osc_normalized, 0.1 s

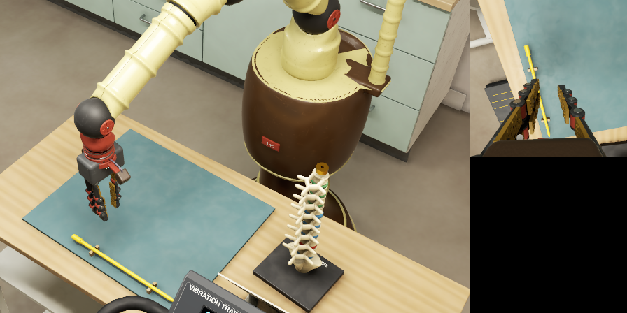R 766 -109 166, -2 0 -100, -99 16 2, 32. Base. Camera 1500 678 1417, -60 -37 -72, -57 82 5

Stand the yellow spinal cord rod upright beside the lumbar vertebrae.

[0.058, -0.109, -0.089, 0.001, 0.002, 0.046, 0.52, 0.000, 0.000, 0.000]
